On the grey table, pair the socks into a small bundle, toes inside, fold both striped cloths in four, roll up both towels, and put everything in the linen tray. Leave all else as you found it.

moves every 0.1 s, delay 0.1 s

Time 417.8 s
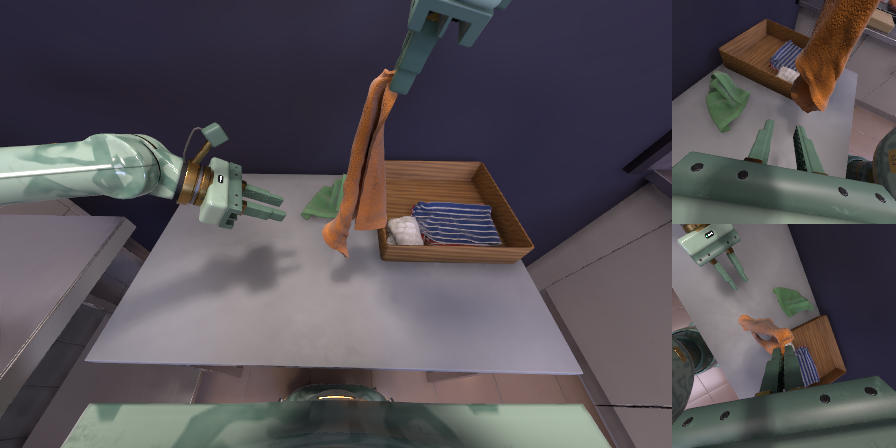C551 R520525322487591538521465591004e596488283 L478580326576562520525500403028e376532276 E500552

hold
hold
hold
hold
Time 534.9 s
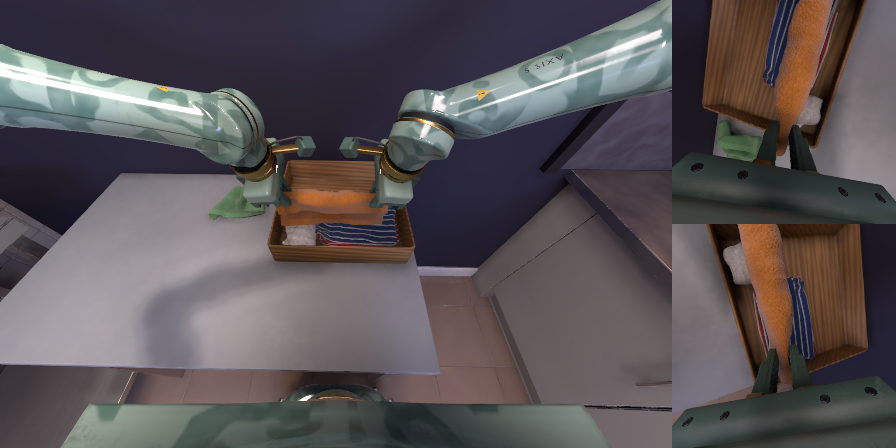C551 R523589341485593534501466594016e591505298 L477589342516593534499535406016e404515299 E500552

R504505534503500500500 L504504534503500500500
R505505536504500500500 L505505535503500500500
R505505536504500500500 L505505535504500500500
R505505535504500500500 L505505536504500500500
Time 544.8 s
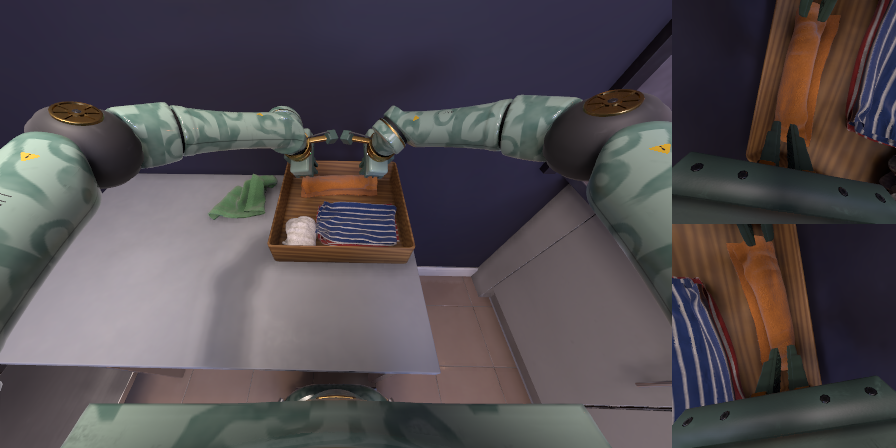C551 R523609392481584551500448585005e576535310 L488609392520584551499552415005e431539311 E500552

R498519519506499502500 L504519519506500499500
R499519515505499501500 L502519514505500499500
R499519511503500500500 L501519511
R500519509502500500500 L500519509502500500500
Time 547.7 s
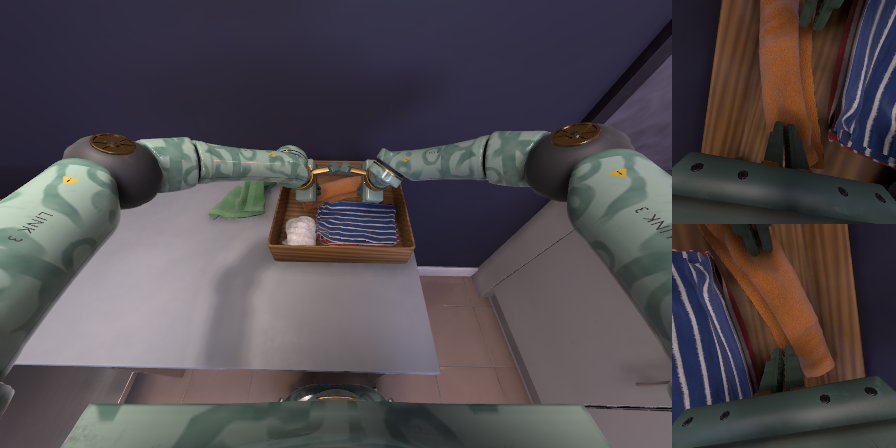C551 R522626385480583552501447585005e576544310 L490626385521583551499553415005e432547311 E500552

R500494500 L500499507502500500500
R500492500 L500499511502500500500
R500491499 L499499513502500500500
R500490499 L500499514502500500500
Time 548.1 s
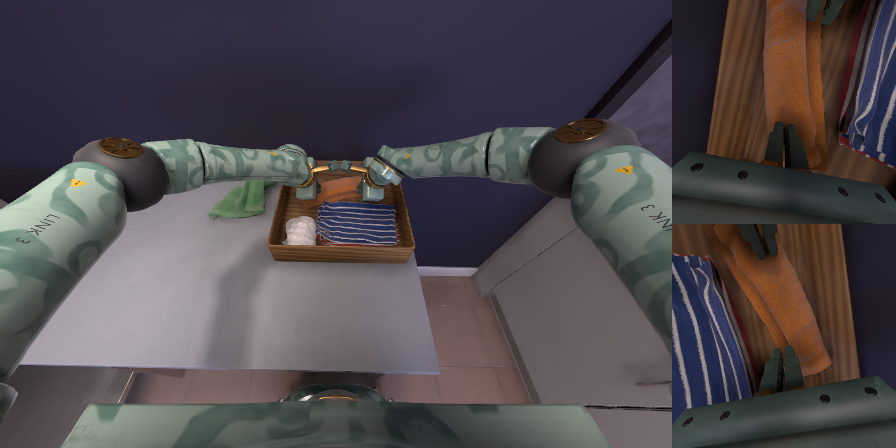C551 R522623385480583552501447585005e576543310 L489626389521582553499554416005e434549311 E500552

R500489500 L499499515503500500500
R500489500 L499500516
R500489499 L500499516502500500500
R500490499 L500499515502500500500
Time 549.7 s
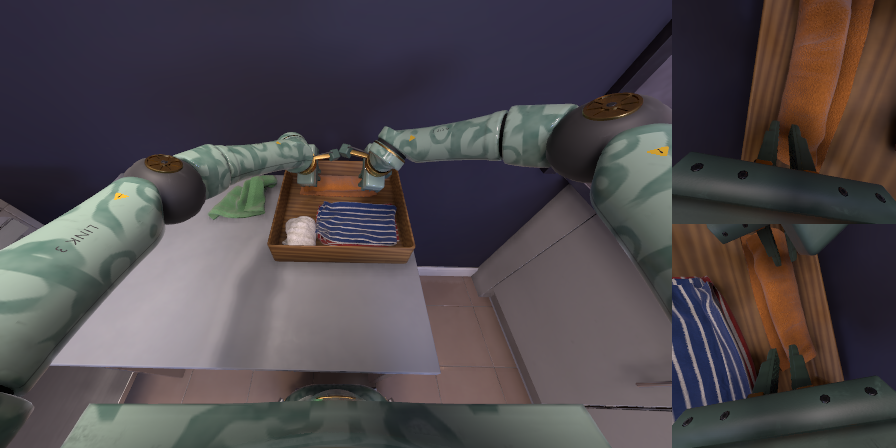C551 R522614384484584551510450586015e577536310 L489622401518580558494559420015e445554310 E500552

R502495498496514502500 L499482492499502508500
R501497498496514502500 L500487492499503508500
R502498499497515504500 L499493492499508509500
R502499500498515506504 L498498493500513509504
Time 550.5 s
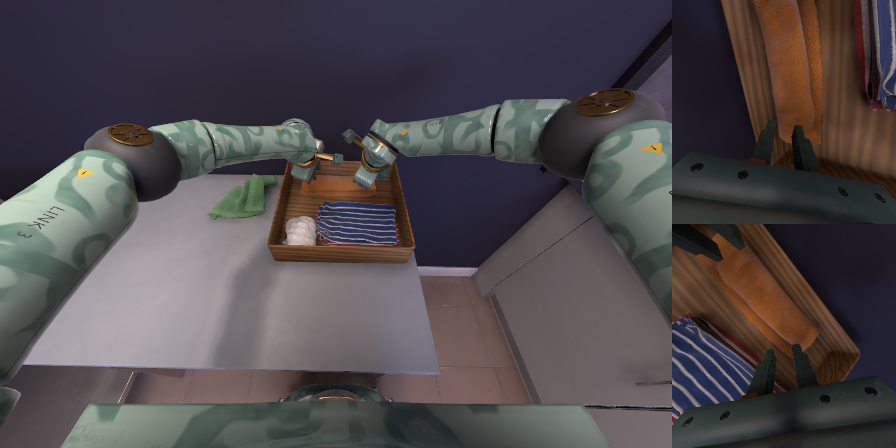C551 R524613384493587548553462576024e574535310 L488615395511584553457553426024e440545312 E500552

R502501500498515507500 L498500493500516510500
R502501500498516507500 L499500493499516510500
R501501500498516508500 L500500492499516510500e499495500
R502502500498515508504 L499500493500516510504
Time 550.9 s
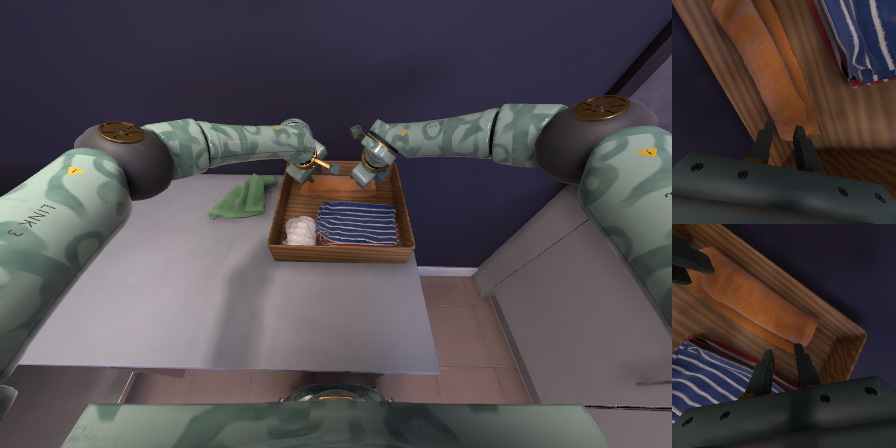C551 R525614384495588548573471562028e575537310 L488616392511586550434544439028e438544312 E500552

R502502500499515508500 L499500493500516510500
R501502501499516507500 L499500493499516510500
R501501501498516507500 L499500494499516510500
R502501500498515508504 L499500494500516510504
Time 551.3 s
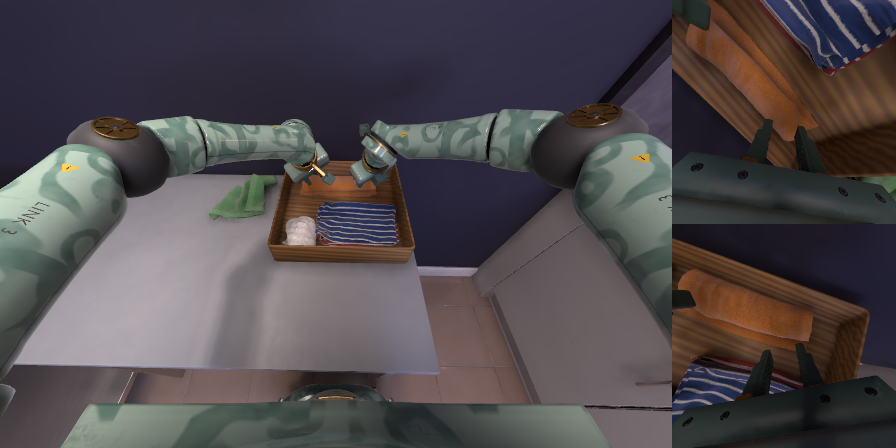C551 R525615385495588547588481544032e575539310 L487616389510587548416533457032e437543312 E500552

R502502500498515508500 L499500494500516510500
R501502500498516507500 L499499494500516510500
R501502500499516507500 L499500495499516510500
R500501500499515508504 L499500495499516510504
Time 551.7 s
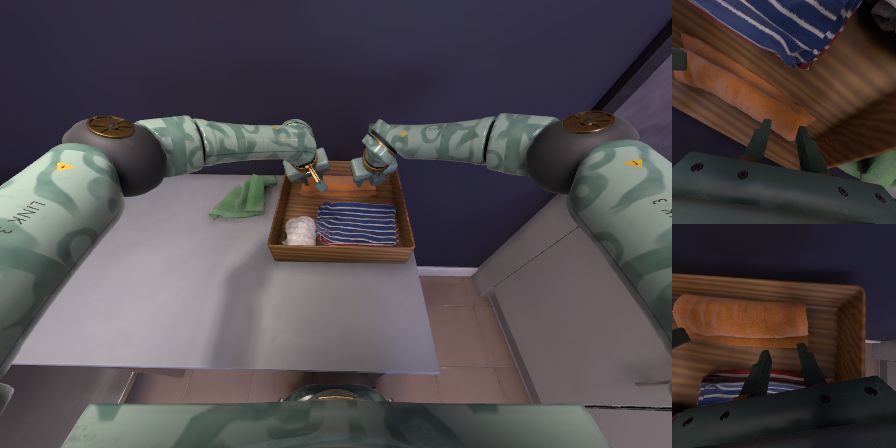C551 R526616385496589545597493522036e574541310 L487616387508589546404519479036e437542312 E500552

R501500500498515508500 L500500495500516510500
R501500500498515507500 L500500496500515509500e502496501
R500500499499510504500e498499501 L500500497500510506500
hold
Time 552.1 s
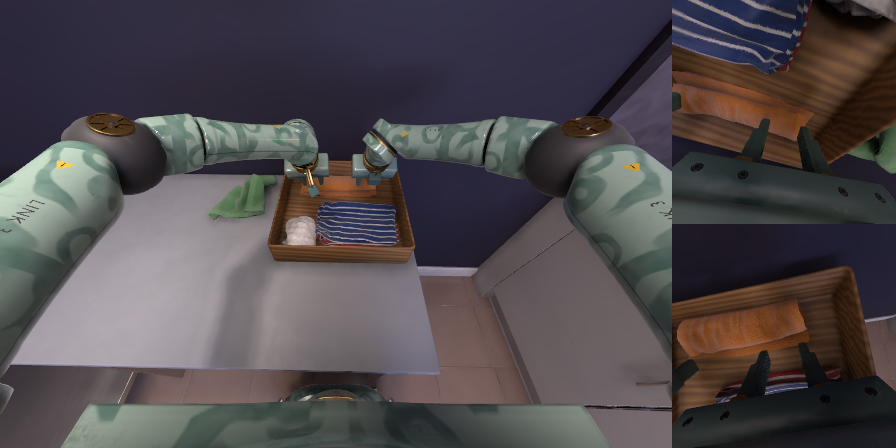C551 R526616385496590544600504501040e575542310 L487616385505590544400505501040e437542312 E500552

R500499500 L500499500500500500500
L499499500
R500500500 L500500500
R500504500 L499503500
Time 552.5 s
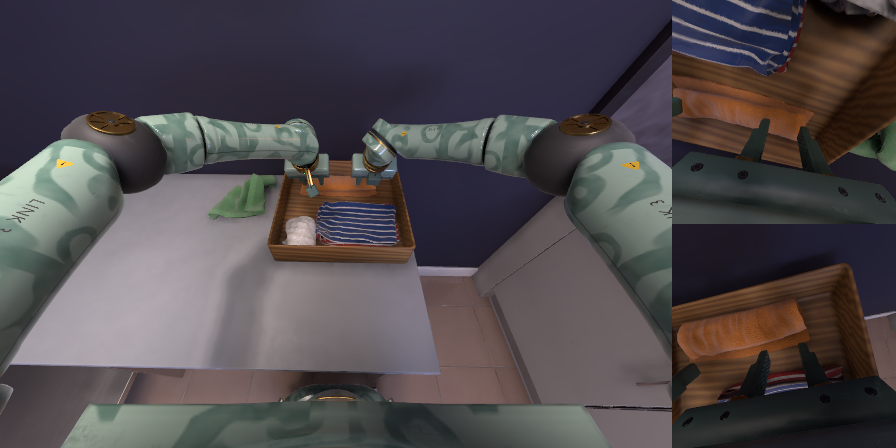C551 R526616385496590544600505500040e574542310 L487616385505590544400505502040e437541312 E500552

R501508501 L499508501
R501512502 L499512502
R501513503 L499513503
R501513504 L499513503
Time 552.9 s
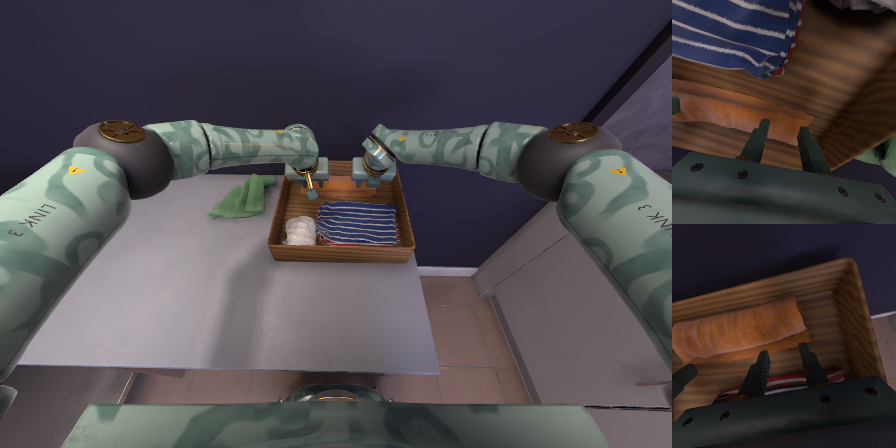C551 R527620386496590544600504500040e573544310 L486620386505590544400505502040e438544312 E500552

R501513504500500500497 L499513503
R501512503 L500512503
R500511503 L500511503
R500508503 L500508504
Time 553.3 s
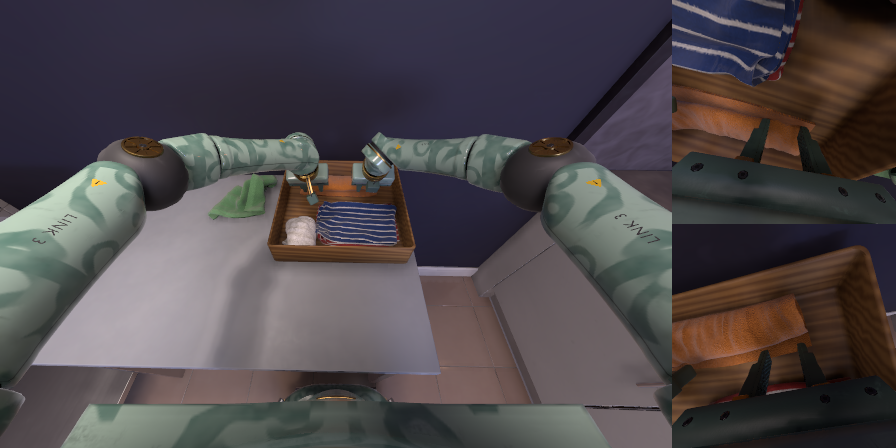C551 R527626387496590543600504500037e570549310 L486626388505590544400505502040e441549311 E500552

R500506503 L500506504
R500505504 L500505504
R500504503 L500505503
R500504503 L500504503
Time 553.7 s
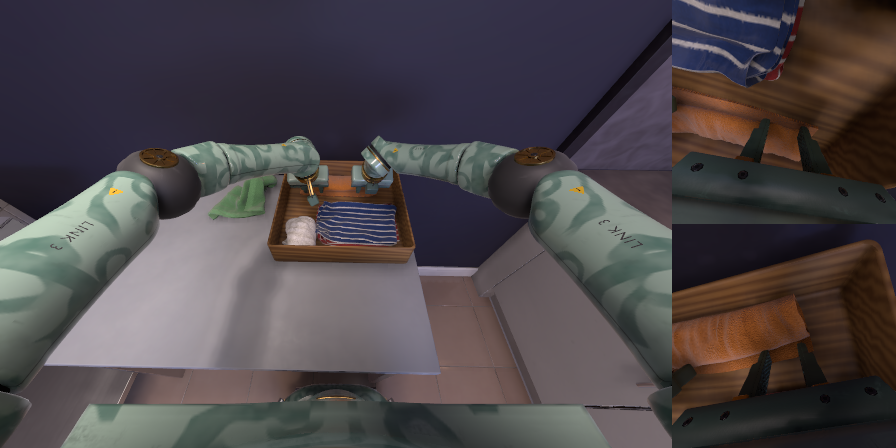C551 R527629389496590543600504500037e568552310 L486629390505590544400505502040e444552311 E500552

R500503503 L500502503500500500497
L500501502500500500496
hold
hold
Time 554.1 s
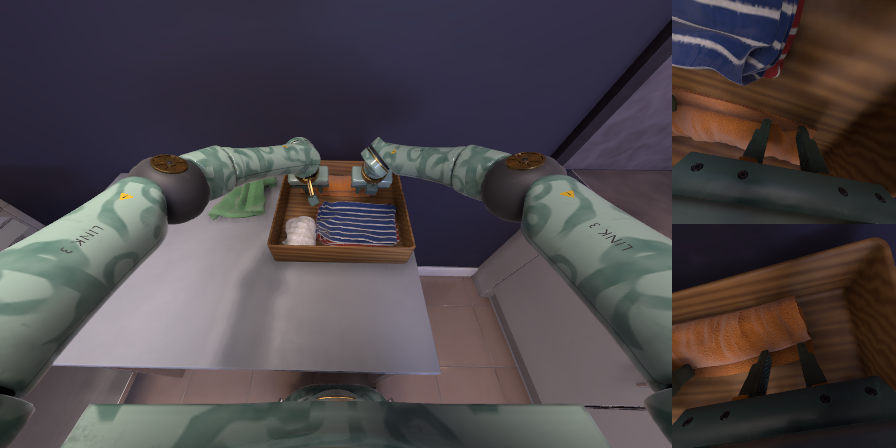C551 R527630390496590543600505500037e566554309 L486630391505590544400505502036e446554310 E500552

hold
hold
L500500499500500500503
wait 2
R500500499 L500500499500500500497
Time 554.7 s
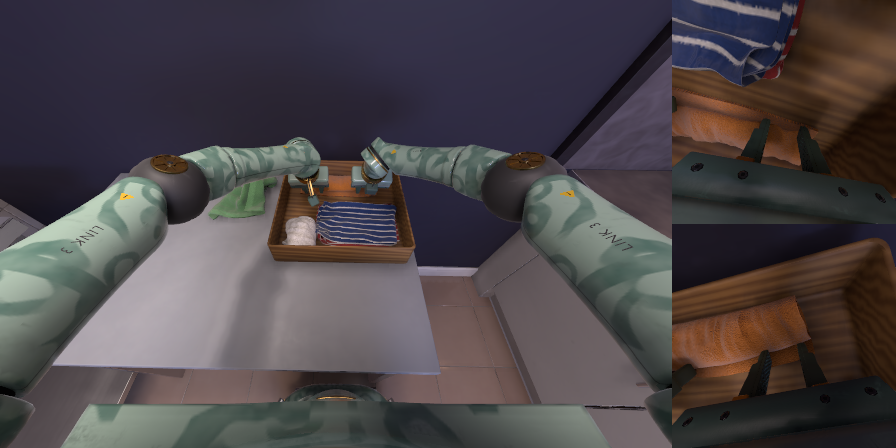C551 R527630390496590544600504500037e566554310 L486630391505590544400505502039e446554310 E500552

R500501498 L500502498
R500502498 L500503497
R500503498 L500503497
hold
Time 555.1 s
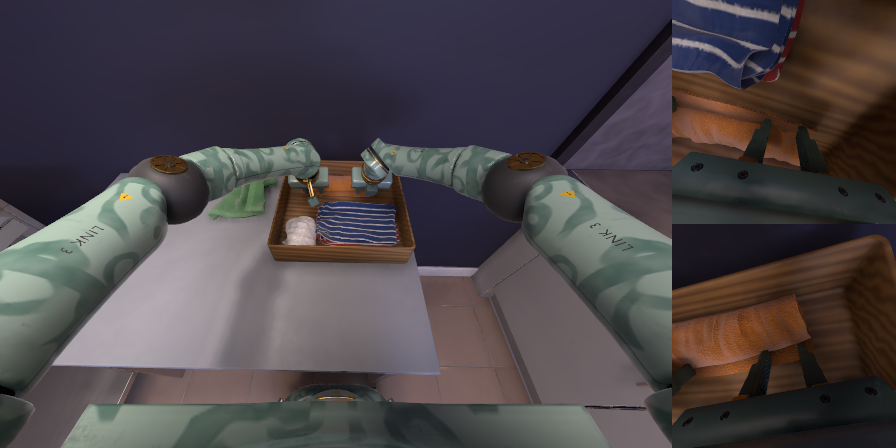C551 R527630390496590544600504500037e566554310 L486630390505590544400505502036e446554310 E500552

L500502498
L500502498500500500503
hold
L499502499499500500497
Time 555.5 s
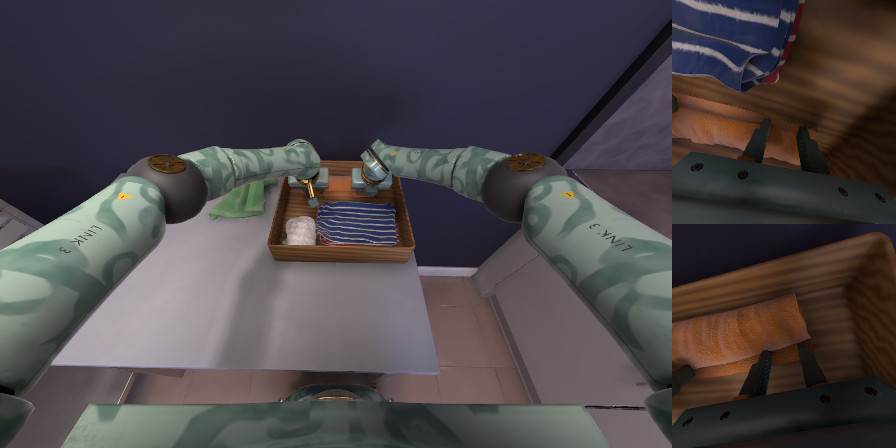C551 R527631390496590544600504500037e566554310 L486631390505590544400504502039e445554310 E500552

hold
L500502499
hold
hold
R500501499500500501495 L500502499500500499497
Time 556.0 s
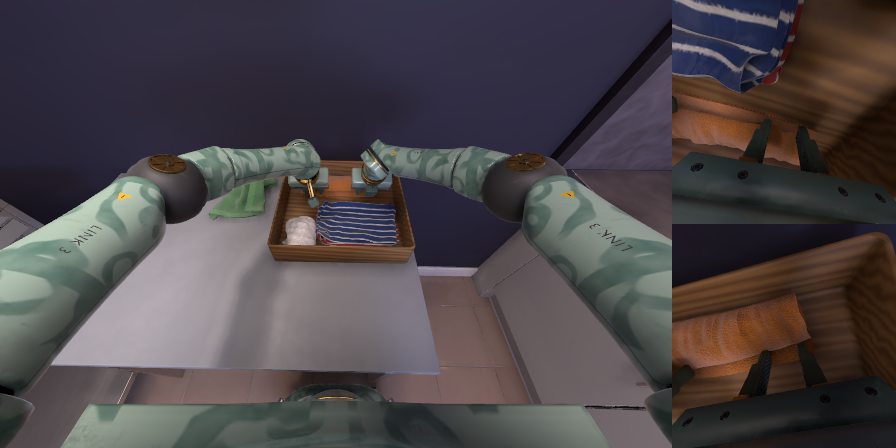C551 R527631390496590544600504500037e566554310 L486631390505590544400504502036e445554310 E500552

hold
hold
R500501500
R500501500500500500494 L500502499499500500494
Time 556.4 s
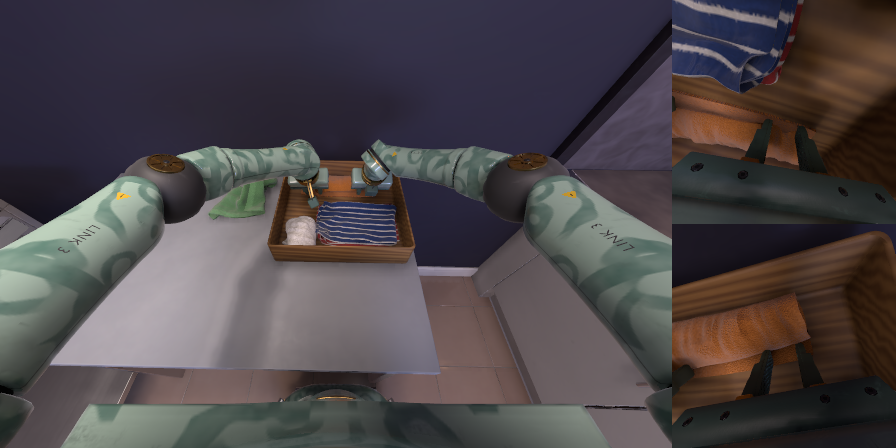C551 R527631390496590544600505500032e567554310 L486631390505589544400505502033e445554311 E500552

hold
hold
hold
R500501500499500500495 L500502499500500500494
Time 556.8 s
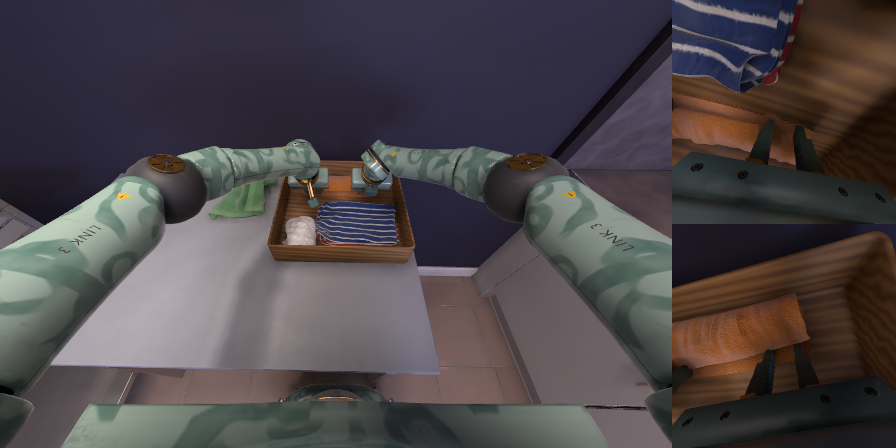C551 R527631390496590544600505500026e567554310 L486631390505590544400504502027e445554310 E500552

hold
R500501499500500500500
hold
R500501500500500500494 L500502499499500500494
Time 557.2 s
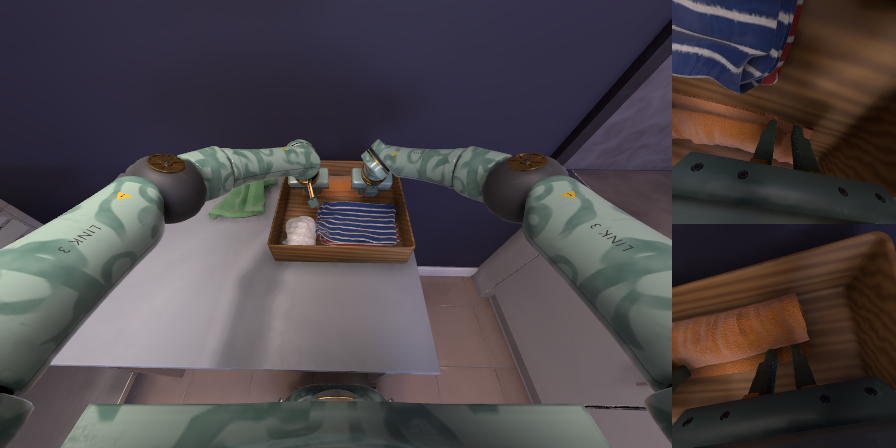C551 R527631390496590544600505500021e566554310 L486631390505590544400504502022e445554310 E500552

hold
hold
hold
R500501500500500500495 L500502499500500499495
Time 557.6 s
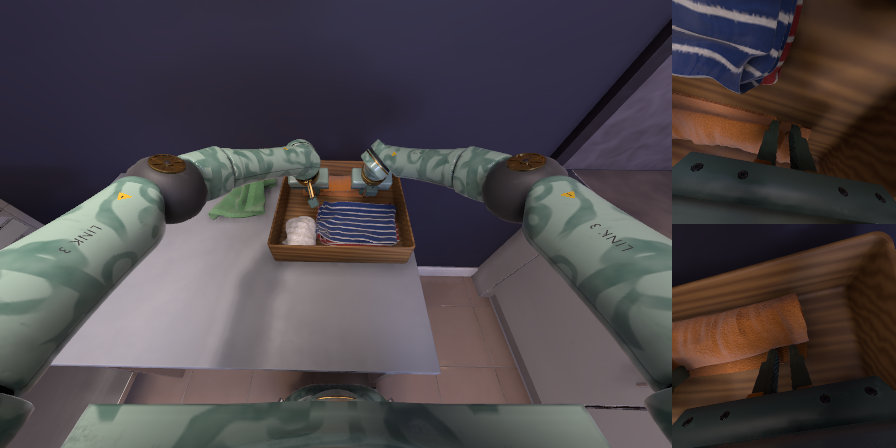C551 R527631390496590544600505500015e566554310 L486631390505590544400504502016e445554310 E500552

hold
hold
hold
R500501499500500500497 L500502499499500500496
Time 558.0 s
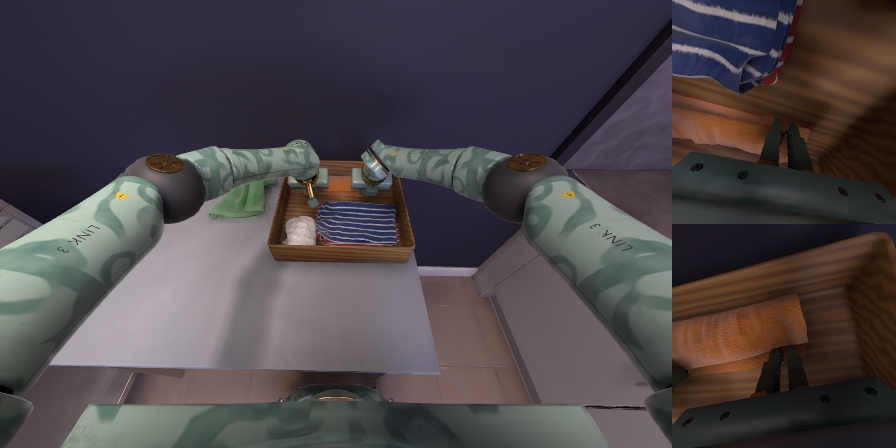C551 R527631390496590544600505501011e566554310 L486631390505590544400505502011e445554311 E500552

R500501499500500500504
R501501500
R501501500499500500490
hold
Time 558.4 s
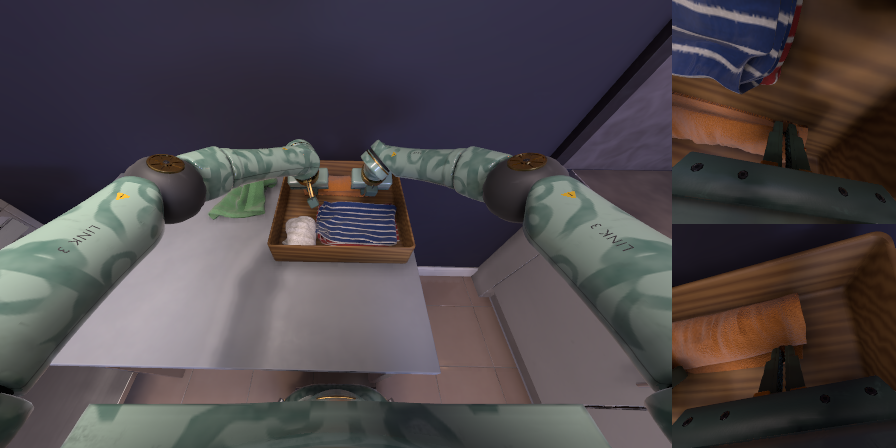C551 R527631390495590544600505501003e567554310 L486631390505590544400505502006e445554311 E500552

hold
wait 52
R501496499 L500497499
R501491498 L500492498
R501487497 L500487498
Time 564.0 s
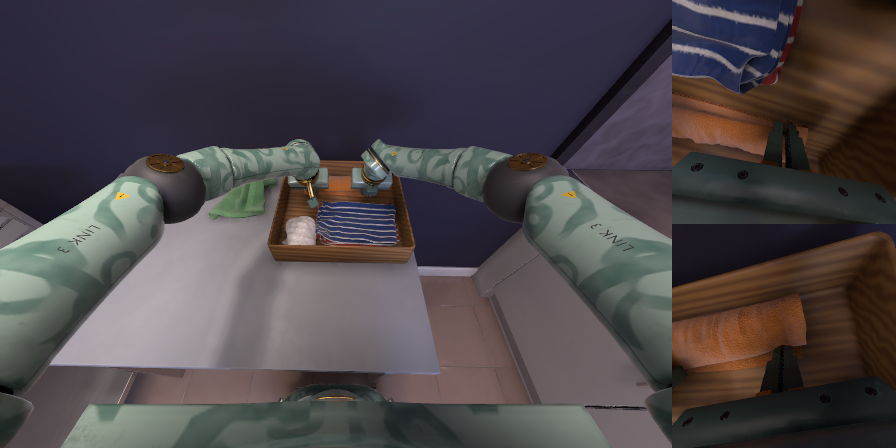C551 R527630389495590544600505501003e567553310 L486630390505590544400505502006e445554310 E500552

R500484496 L500484497
R500482496 L500483497
R500481497 L500482497e494484502
R500481497 L500481497
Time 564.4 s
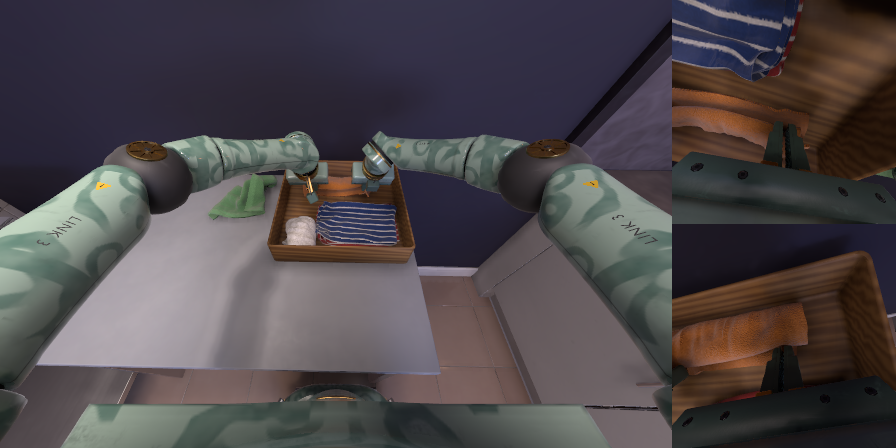C551 R527624388495590544600505501003e570549310 L486624389505590544400505502006e441549311 E500552

R500480497 L500479497
R500478497 L500478497
R500475497 L500475497
R500471497499500501500 L500471497499500499500
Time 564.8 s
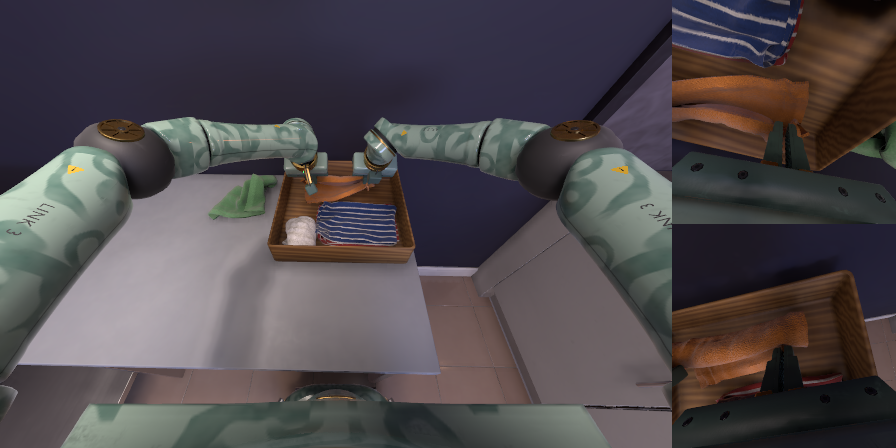C551 R527616387495590544600505501003e573543310 L486616388505590544400505502006e438543312 E500552

R500468497 L500468497
R501467497 L500467497499500499500
R500466497499500500500 L500465498e496478499
R500465497498500501500 L500465498499500499500e496478498
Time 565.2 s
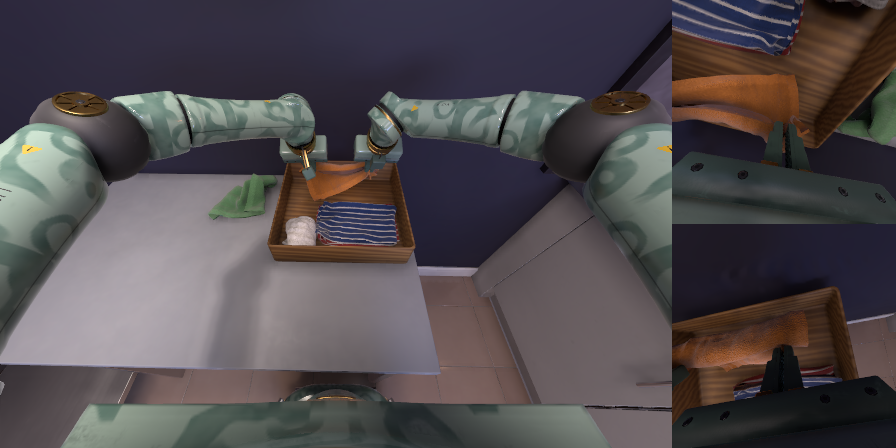C551 R527603386494590543600506501003e577535310 L486603387506590543400506502006e435535312 E500552

R500465498 L500466498e497481498
R500467498 L500468498499500499500e497484498
R500470498499500500500 L500470498
R500475498 L500474498
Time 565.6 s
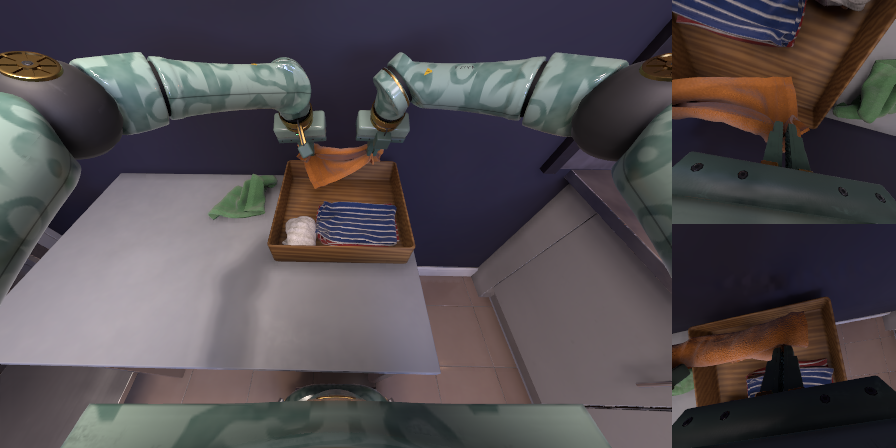C551 R527588385493591542600507501003e578527309 L486589386507591542400507502006e433527311 E500552

R500479499499500501500 L500478498499500499500
R500487499 L500487498
hold
hold
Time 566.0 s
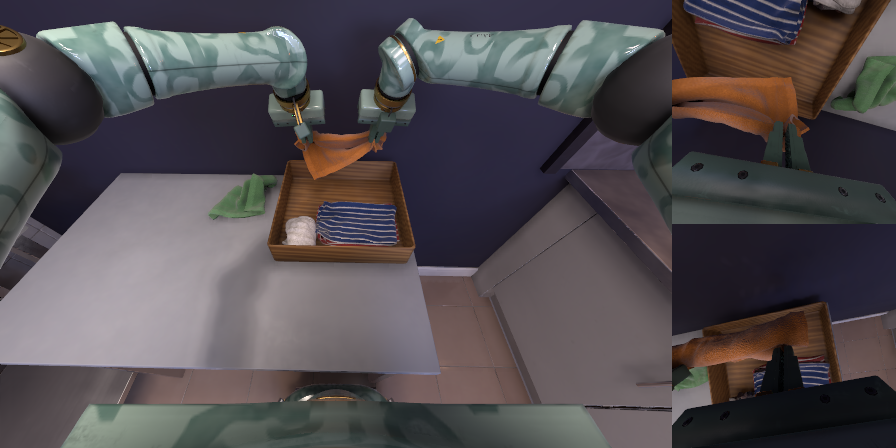C551 R527580385492591540600508501003e578522308 L486580385508591541400508502006e432523310 E500552

hold
hold
hold
R500500499
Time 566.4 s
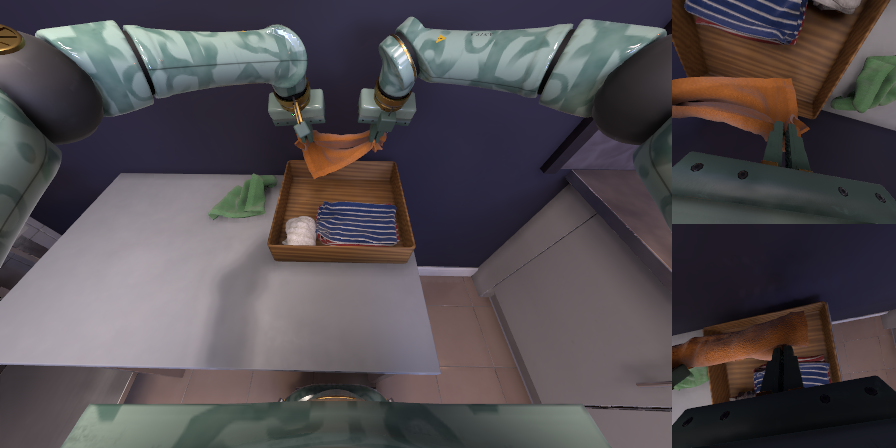C551 R527580385492591540600508501003e578522308 L486580385508591541400508502006e432523310 E500552

hold
R500500499
hold
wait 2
R499500490499500500500 L498500491498501500500
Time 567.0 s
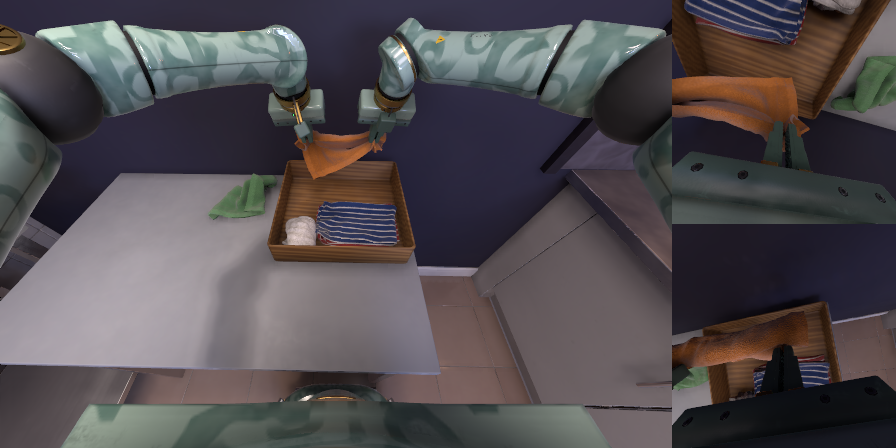C551 R527580385492591540600508501003e578522308 L486580385508591541400508502006e432523310 E500552

R497501480497500500500 L497501481497501500500
R496501472496500500500 L496502473496500500500
R495502469495500500500 L495503468496500499500e481489494
R495503465495500500500 L494503465496500499500
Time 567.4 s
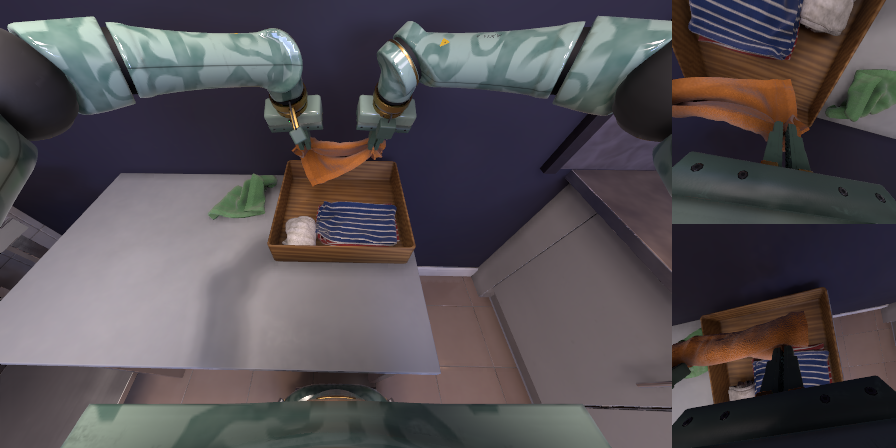C551 R525581376492593537600508501003e582521307 L485581377509593536400508503006e428521309 E500552

R494504462496500500500 L493503463495500500500
R494503460496500501500e512491494 L493503461495500500500
R494503460495500501500 L494503460495500500500
R495504460495500500500 L494503460495500499500
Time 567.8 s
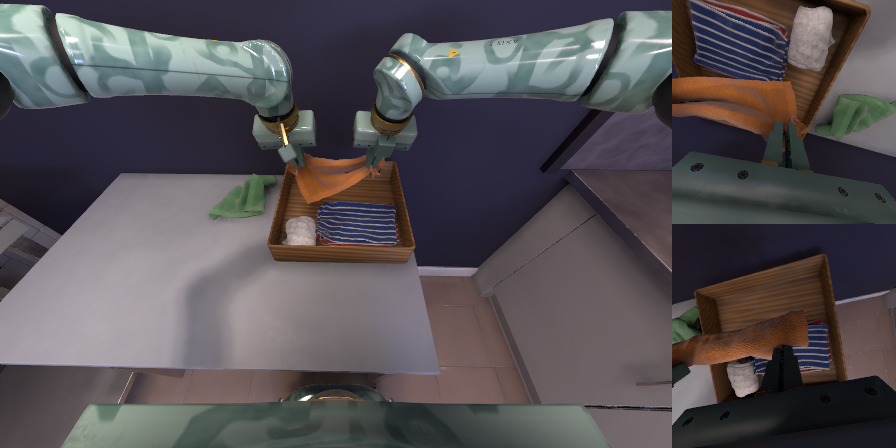C551 R523583361491594532600509501003e587518304 L482583361509595531400509502006e419517305 E500552

R494504461495500500500 L494504461495501499500
R495503464495500500500 L494503464496501500500
R495503467495500500500 L495503467496500500500e489492492
R496503471496500500500 L495503471495500500500
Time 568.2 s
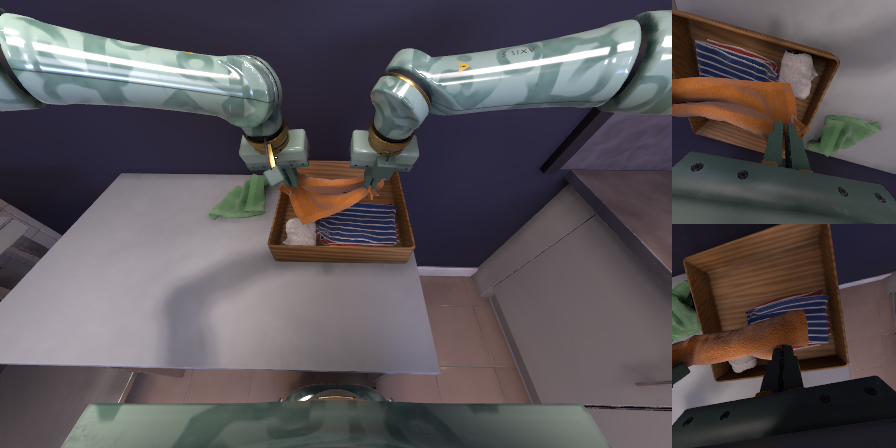C551 R520584345491596525600510500003e590516303 L479584346510596526401510503006e411514302 E500552

R496502477496500500500 L496502476495500500500
R498500487 L498501487
L499500495
L500500499
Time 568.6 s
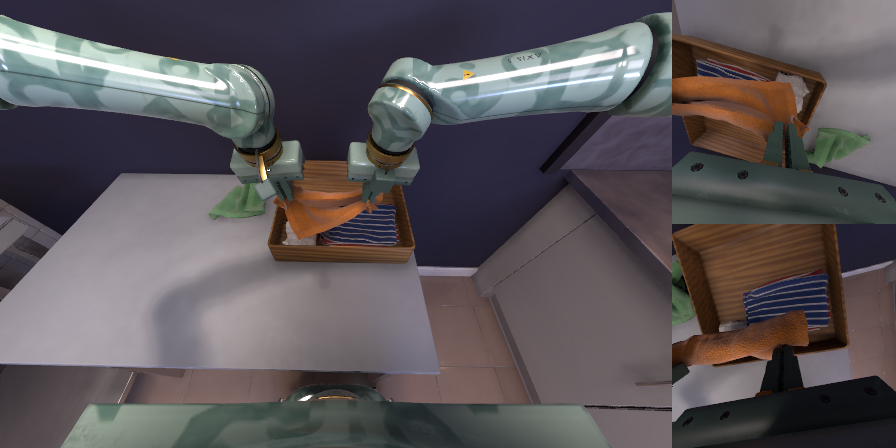C551 R519585337491597521600510500003e591516302 L478585338510597521401510502006e408512300 E500552

R500500500
hold
B500501500
B500506500
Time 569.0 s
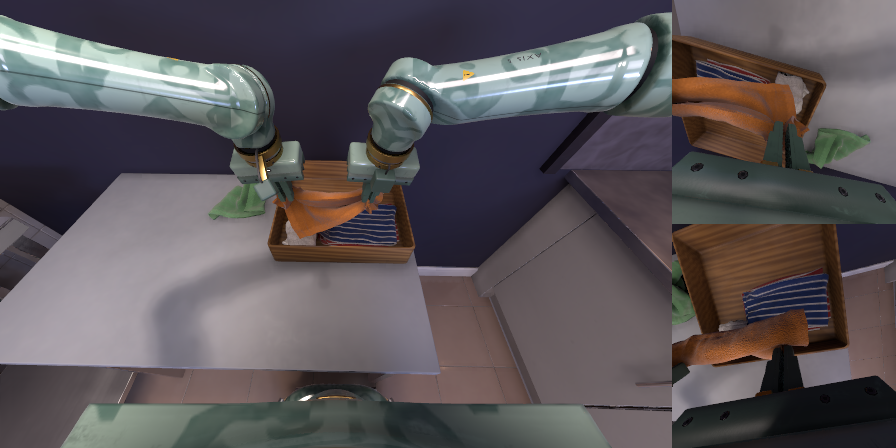C551 R519585337490597521600510500003e591516302 L478585338510597521401510502006e408512300 E500552

B500515500
B500525500
R497499499 B500534500
B500541500
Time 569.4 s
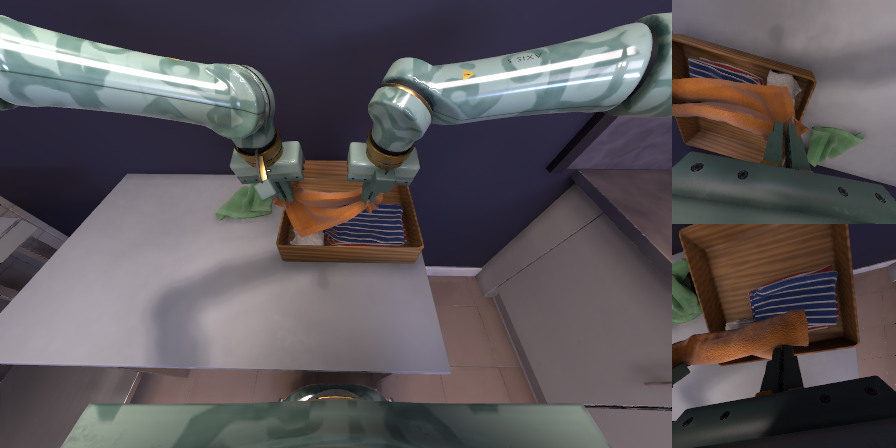C551 R519585337490597521599510500003e592516302 L478585338510597521400510502006e410512300 E500552

B500548500
B500553500
B500557499
B500560500
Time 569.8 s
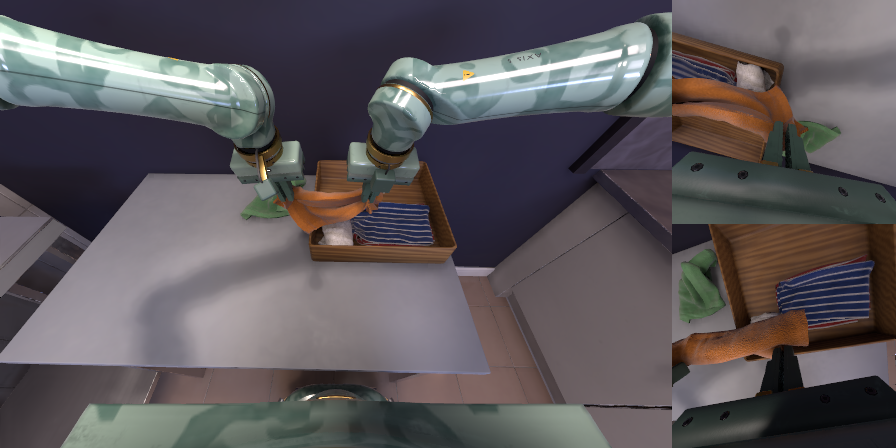C551 R519585337490597521600510500003e594516302 L478585338510597521400510502006e411512300 E500552

B500560500
B500559500
B500556500
B500552500
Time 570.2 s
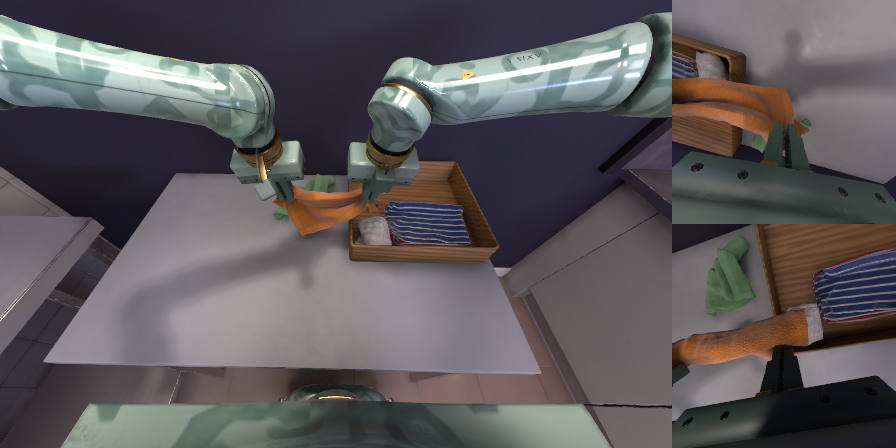C551 R519585337491597521600510500003e594516302 L478585338510597521401510502006e411512300 E500552

B500547500
B500540500
B500532500
R502499499500500501500 B500523500
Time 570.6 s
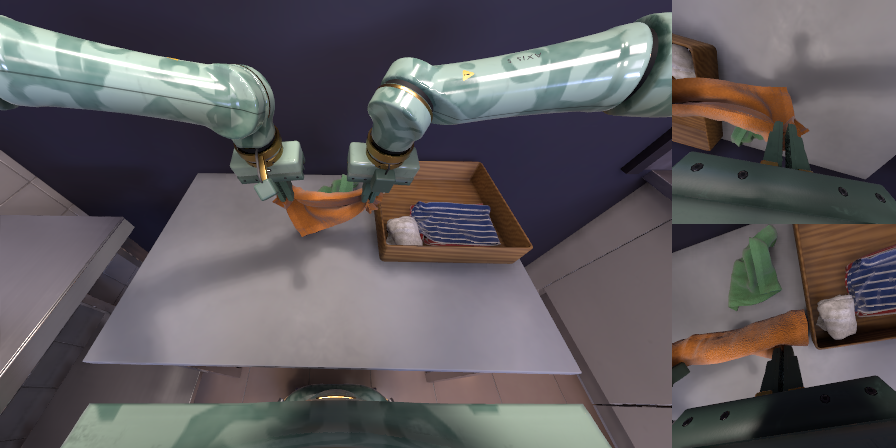C551 R519585337491597521600510500003e593516302 L478585338510597521401510502006e410512300 E500552

B500513500
hold
R502500500
hold
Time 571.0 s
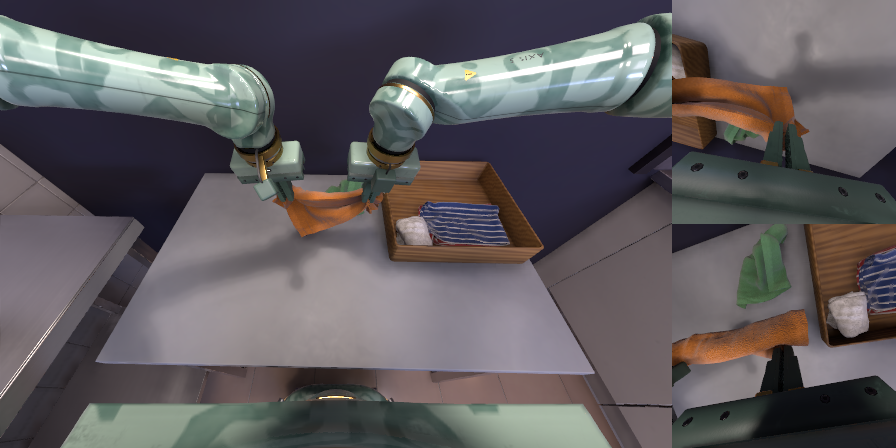C551 R519585337490597521599510500003e592516302 L478585338510597521401510502006e408512300 E500552

hold
hold
hold
hold
